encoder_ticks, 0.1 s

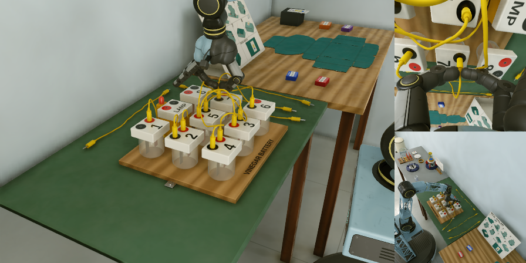R joints 19 10 15 115 -20 56 9, 587 -111 136, 0 -24 -97, 100 -2 1, 1, tips 0 -13 157, 30 124 158, 0 11 159, -30 123 158. Torso joints 266. Base. Camera 215 894 598, 35 -80 -50, -92 -40 0
2263,2159,2223,3358,1823,2686,2147,1,0,-13,157,30,124,158,0,11,159,-30,123,158,266,0,0,2048

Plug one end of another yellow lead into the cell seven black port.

2261,2170,2221,3367,1817,2670,2154,0,0,-10,156,30,120,161,0,2,156,-30,119,162,265,0,0,2048
